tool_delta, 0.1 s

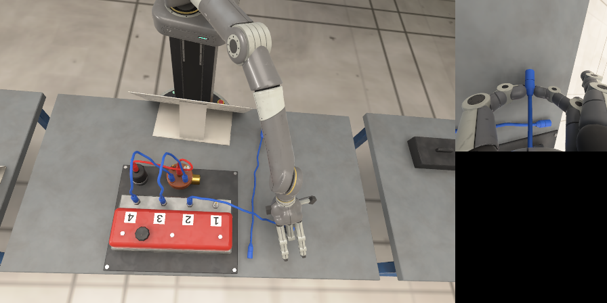R 321 1006 177, 25 91 -34, 9 -37 -92, 11, tips 0 -20 157, 30 103 173, 0 14 160, -30 102 173. Base. Camera 1055, 10 90 42, 99 -11 0

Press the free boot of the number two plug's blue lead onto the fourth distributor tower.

R505503455499496494490t500518490i500496502m500471480r500493503
